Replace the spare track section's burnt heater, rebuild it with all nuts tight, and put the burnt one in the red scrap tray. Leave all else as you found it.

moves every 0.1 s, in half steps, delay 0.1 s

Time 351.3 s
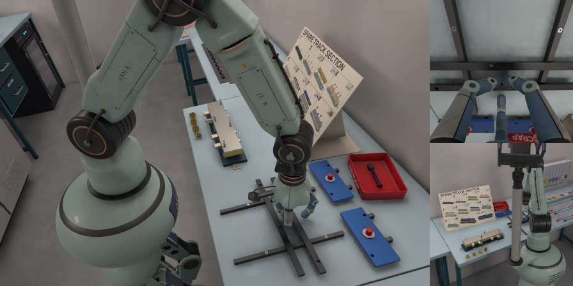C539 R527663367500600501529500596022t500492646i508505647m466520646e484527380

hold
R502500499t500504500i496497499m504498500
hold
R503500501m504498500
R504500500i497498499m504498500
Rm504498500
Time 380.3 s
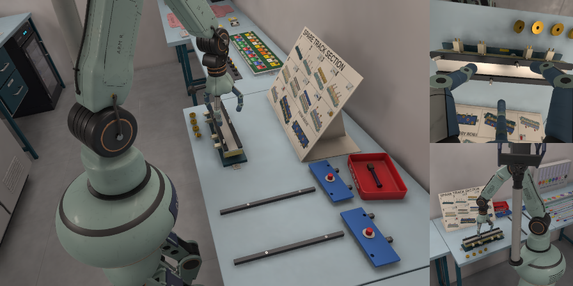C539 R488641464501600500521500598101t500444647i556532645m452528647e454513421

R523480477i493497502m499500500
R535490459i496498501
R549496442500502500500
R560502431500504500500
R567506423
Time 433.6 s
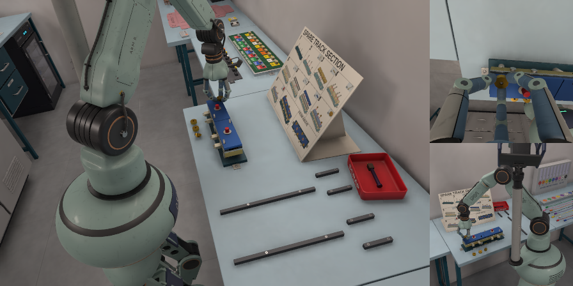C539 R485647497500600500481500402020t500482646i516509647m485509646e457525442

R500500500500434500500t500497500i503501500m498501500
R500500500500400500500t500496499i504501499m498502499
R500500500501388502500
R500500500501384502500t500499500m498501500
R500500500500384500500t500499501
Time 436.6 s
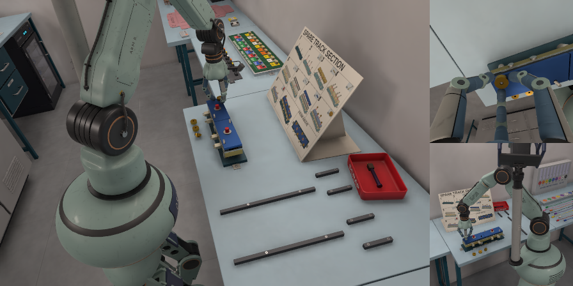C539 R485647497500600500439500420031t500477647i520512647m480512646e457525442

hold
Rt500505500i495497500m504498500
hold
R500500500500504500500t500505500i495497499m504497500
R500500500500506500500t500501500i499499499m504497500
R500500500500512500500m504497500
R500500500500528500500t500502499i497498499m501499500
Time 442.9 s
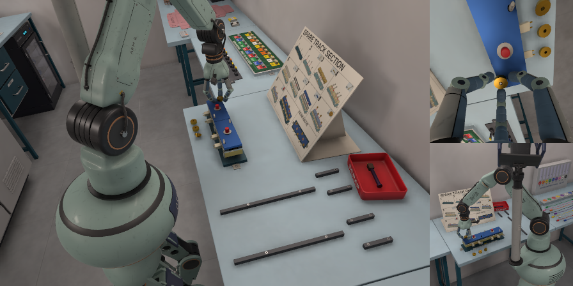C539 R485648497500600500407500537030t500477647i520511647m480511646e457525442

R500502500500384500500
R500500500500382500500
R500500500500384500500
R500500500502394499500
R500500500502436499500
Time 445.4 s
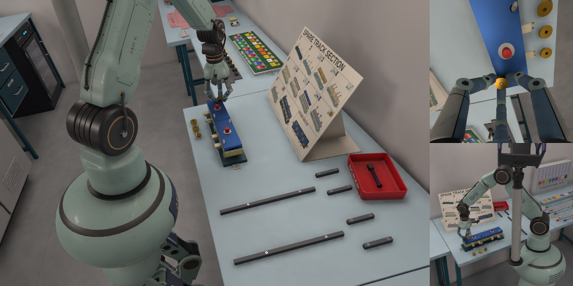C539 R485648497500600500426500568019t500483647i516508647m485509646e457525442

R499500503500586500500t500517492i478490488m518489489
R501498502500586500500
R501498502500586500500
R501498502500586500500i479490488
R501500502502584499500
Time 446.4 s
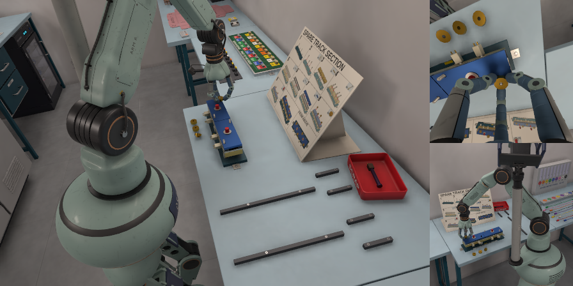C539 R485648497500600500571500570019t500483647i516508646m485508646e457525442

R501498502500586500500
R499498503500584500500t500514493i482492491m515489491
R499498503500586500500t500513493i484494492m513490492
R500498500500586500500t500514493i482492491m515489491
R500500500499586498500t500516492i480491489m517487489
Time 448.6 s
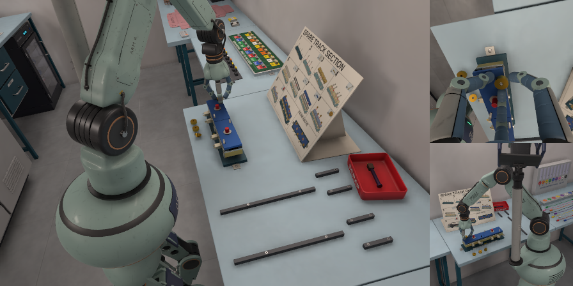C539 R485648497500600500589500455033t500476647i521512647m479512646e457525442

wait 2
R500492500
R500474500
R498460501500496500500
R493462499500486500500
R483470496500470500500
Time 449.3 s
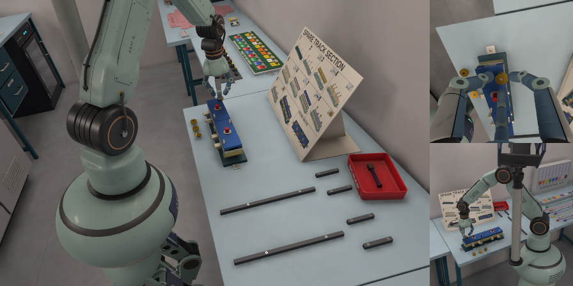C539 R485642497500600500591500458032t500476647i521512647m479512646e455522439

R471482493500452500500
R459490489500434500500
R453496487498416501500
R451500488499404503500
R453502487501402502500
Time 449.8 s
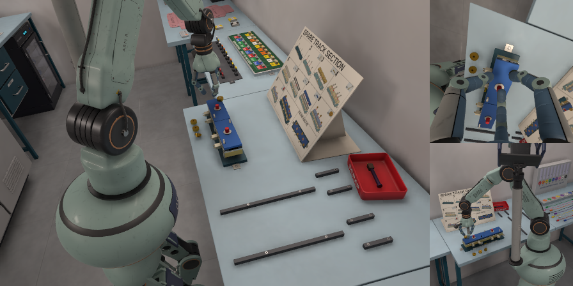C539 R475638494500600499598500517032t500476647i521512647m479512646e450518435

R454502489500400500500
R457504490500398500500
R459512491499398503500
R461522490499398503500
R468530492500398500500
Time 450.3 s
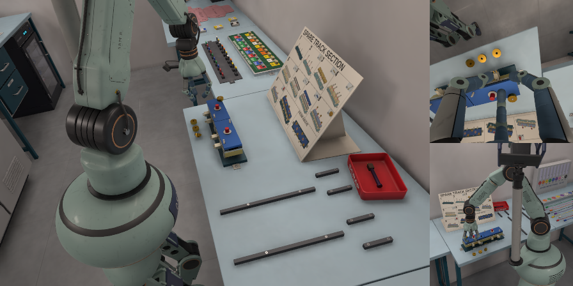C539 R463640491500600499542500591032t500476647i521512647m479512646e445516434

R475538493500398500500
R481546495500402500500
R488550497501406502500
R493548494501420502500
R498542496500440500500
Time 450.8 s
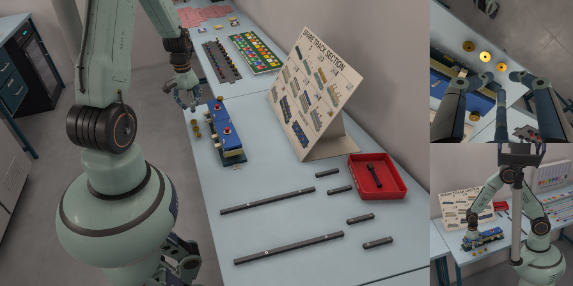C539 R457652489500600500453500588032t500476647i521512647m479512646e446520441

R501530497500460500500
R502514499500482500500
hold
R500500500
R500500500500500500500
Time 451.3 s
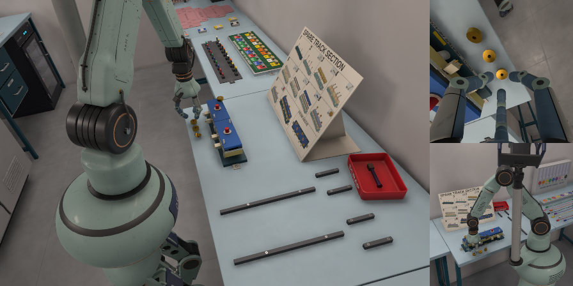C539 R457658489500600500433500574032t500476647i521512647m479512646e447522444

hold
R500500500
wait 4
R499518498
R497536499
R497538499
R500528500
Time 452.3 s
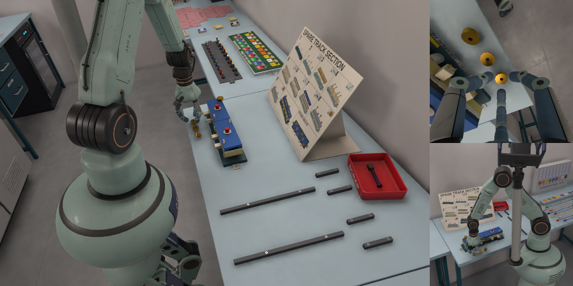C539 R457663489500600500433500574032t500476647i521512647m479512646e448525448

R500516500
hold
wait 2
Rt500505500i495497499m504498500
hold
Rt500505500i495497500m504498500
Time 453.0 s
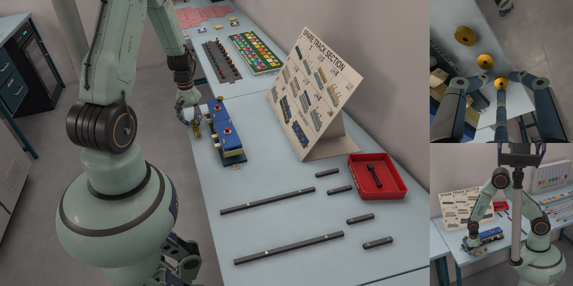C539 R457665489500600500433500574028t500478647i519511647m481511646e449527449

Rt500505500i496498500m504498500
Rt500505500i499499500m504497500
Rt500503498i496497498m504498498
Rt500509495i488493493m511493493
Rt500511494i484491491m514491491
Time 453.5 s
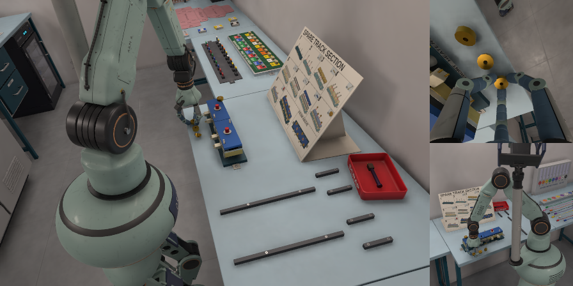C539 R457665489500600500433500574020t500482646i516509646m484510646e449527449

Ri485492492m513492493
Ri487493493
hold
hold
R500492500
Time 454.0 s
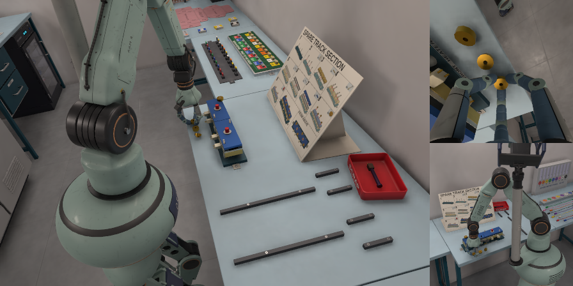C539 R457665489500600500433500574019t500483646i515508646m484509646e449527449

R500484500500498500500
R499472498500494500500
R498464496500488500500
R498456486500472500500
R498450475500454500500
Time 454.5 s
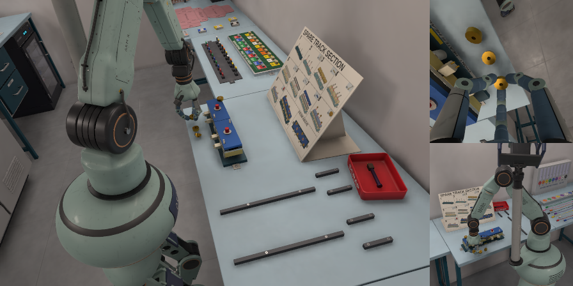C539 R457657487500600500424500565019t500483646i515508646m484509646e447521443

R512448471500438500500
R525450472500426500500t500511495i486493493m515492492
R536450472500414500500t500513494i484492492m517491491
R541452469498406501500t500514493i482491490m518490489
R547456467498402501500t500515492i481490489m519489488
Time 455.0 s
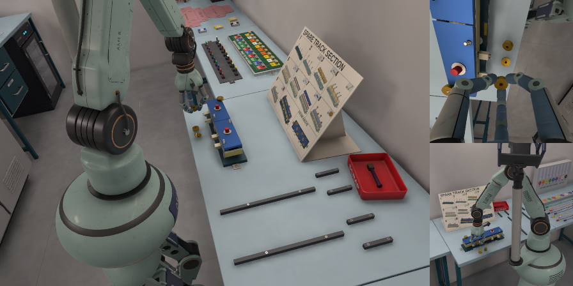C539 R464643479500600500400500499019t500483646i515508646m484510646e446513429

R552464465500402500500
R557480465500412500500t500514493
R554494468499428498500
R543508477499448498500
R529516486500466500500
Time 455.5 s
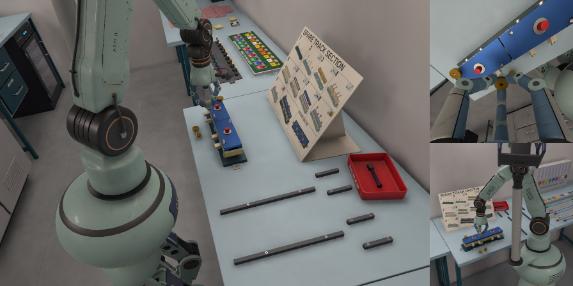C539 R478639471500600500427500432019t500484646i515508646m484510646e449511422

R515520494500482500500t500512494i484492491m516490491
R506520498t500509496i487494494m513492493
hold
Rm514492493
R498500501
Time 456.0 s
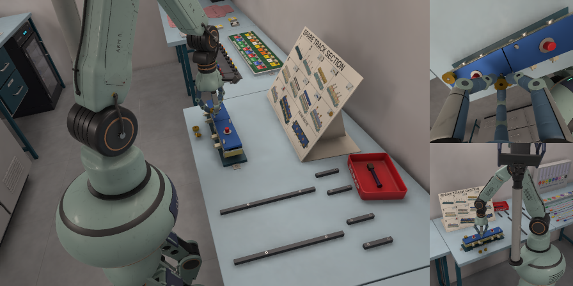C539 R480643470500600500433500426019t500483646i515509646m484510646e452513424

hold
R500500500
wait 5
R500502500
R502506499
R502508499499502498500
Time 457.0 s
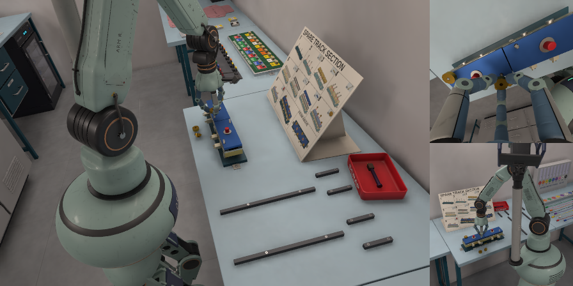C539 R480643470500600500433500426019t500483646i515509646m484510646e452513424

R502510499
R500510500
R500510500
R500510500
R499510498
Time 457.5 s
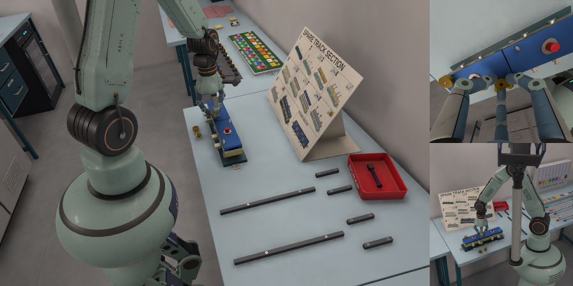C539 R480646470501600500432500427019t500483646i515509646m484510646e453514426

R499508498
R500504500
Rt500511495i485493492m517491491
Rt500513494i483492491m519490490
Rt500514493i481491489m521489488
R500502500500506500500
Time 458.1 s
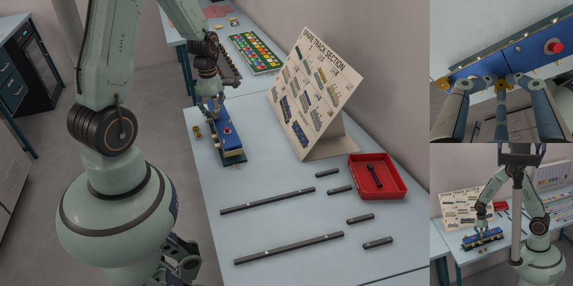C539 R480647470501600500432500427019t500483646i514509646m484510646e453515426

R500502500500520500500
R500502500500548500500
R500502500500584500500
R500502500500608500500
R500502500500616500500
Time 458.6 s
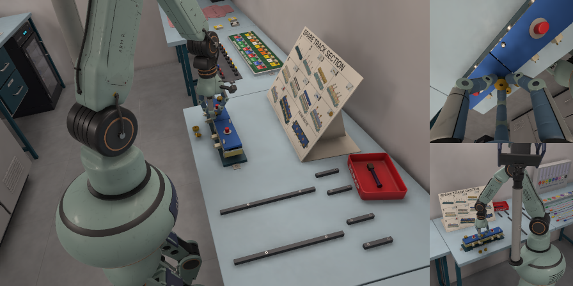C539 R480647470500600500403500476019t500484646i514509646m484510646e453515426

R503500501500618500500
R503500501500620500500
R503502501500618500500
R503502501500616500500
R503500501500616500500
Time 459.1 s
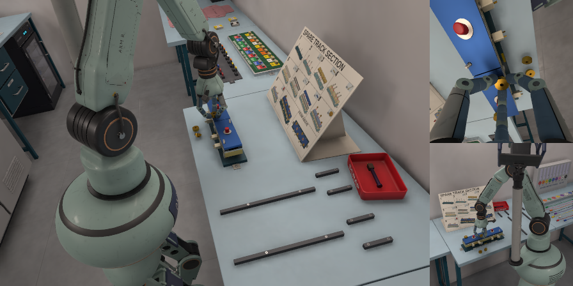C539 R480647470500600500435500576019t500484645i515509646m485511646e454515426

R503500501500616500500m519486488
R503500501500618500500
R504500500500618500500i479492489m518486488
R504500500500616500500
R504500500500616500500
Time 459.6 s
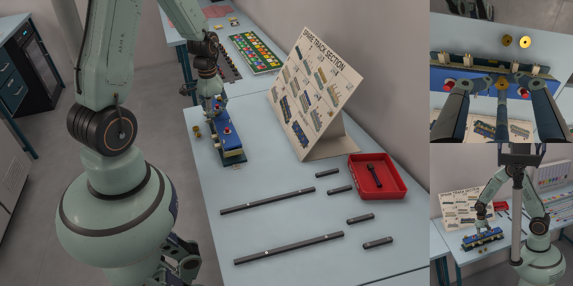C539 R479647470500600500537500593019t500484646i516508646m485510646e454515426

R504500500500618500500
R506500499500618500500i478493488m518487489
R506500498500618500500
R504500498500618500500
R503500497500618500500
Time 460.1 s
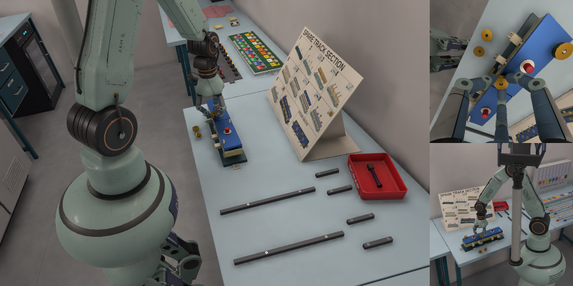C539 R480647470500600501600500509019t500483646i515508646m485509645e454515426

R503500497499618498500
R503500497497618499500
R503500497500618500500
R501500497500618500500
R501500497500616500500
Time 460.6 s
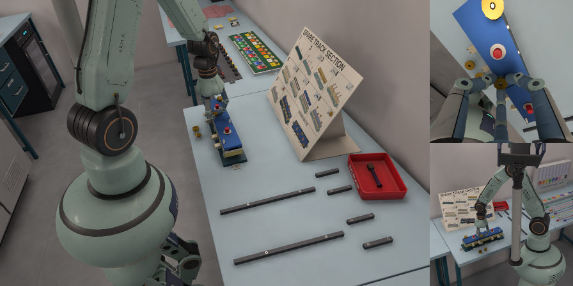C539 R480647470500600500552500415019t500482646i514508646m484508646e454515426

R501500497500616500500
R501500497500616500500i481493490m519490489
R499500498500588500500
R500500500500542500500
Rt500513494i484494492m517491490
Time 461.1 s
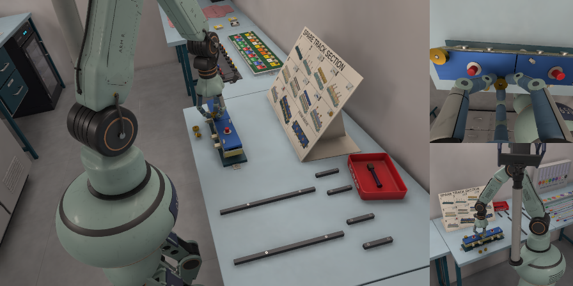C539 R480647470500600501471501404019t500483646i514509646m484509646e454515426

Rt500511495i486495493m515492492
Rt500510496i487496494
R500500500500492500500t500505498i493498497m508496496
R500500500500480500500t500501500i500499500m501500500
R499500498500452500500t500498500i502501500m498501500
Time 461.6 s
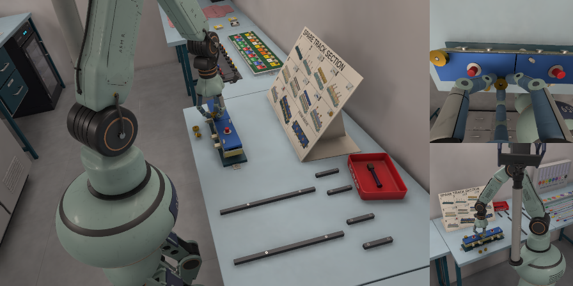C539 R480647470500600501477501403021t500482646i514509646m482509646e454515426

R499500498499416498500t500496500i503501500m497502500
R500502500500394500500
R500500500500386500500t500499499i502501500
R500500500500384500500i502501500m500501500
R500500500500384500500t500499500i503501500
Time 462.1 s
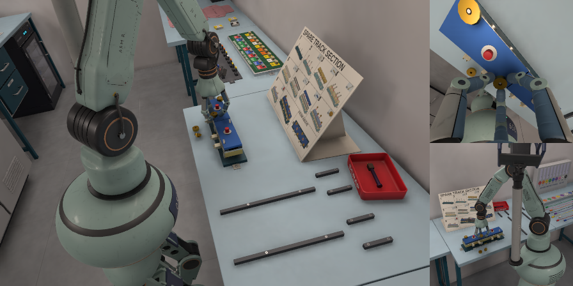C539 R480647470500600500567500426028t500478646i517511646m480511646e454515426

R500500500500386500500i502501500
R500500500500386500500
R500500500500384500500
R500500500500384500500t500499500i501500500
R500500500500384500500
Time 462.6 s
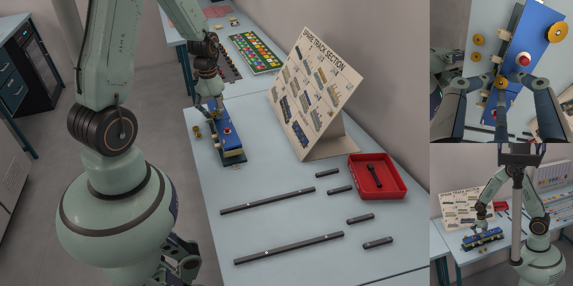C539 R480647470500600500597500526030t500477646i519512646m480511646e454515426

R500500500500384500500
R500500500500386500500
R500500500500384500500
R500500500498384501500
R500500500498384501500
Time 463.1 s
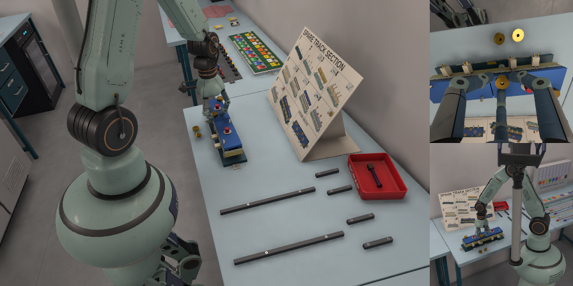C539 R480647470500600500520500598030t500477646i520511646m480511646e454515427

R498500501500386500500
R498500501500384500500
R500500500500384500500
R500500500500386500500
R500500500500386500500
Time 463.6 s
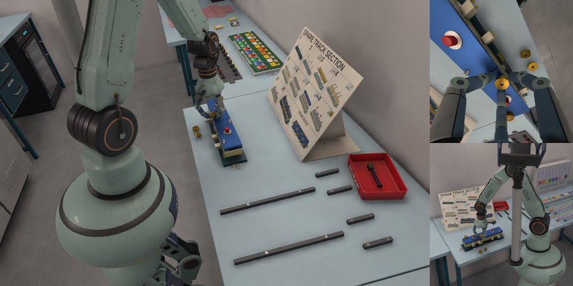C539 R480647470500600500422500563030t500477646i520511646m480511646e454515427

R500500500500384500500
R500500500500384500500
R500500500500384500500
R498500501500384500500
R498500501500384500500
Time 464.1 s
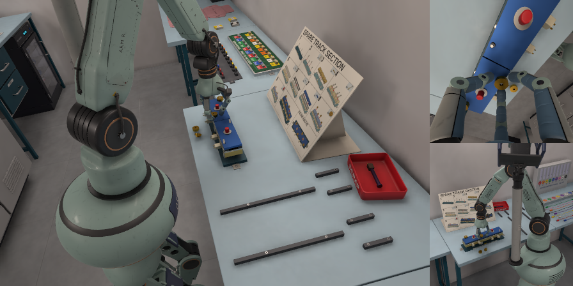C539 R480647470500600500409500459030t500477646i520511646m480511646e453515427

R500500500500410500500
R500500500500456500500
hold
hold
R500500500500502500500t500504500i497498500m504498500
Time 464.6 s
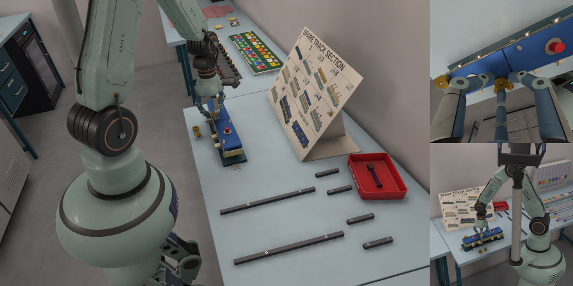C539 R479647470500600500433500425030t500477646i520511646m480511646e453515427

R500500500500504500500
R500500500500506500500t500504500i497498500m504498500
R500500500500512500500t500499500i496498500m504498500
R500500500500528500500t500499500m502499500
R502500499500548500500t500501500i500501500m500499500
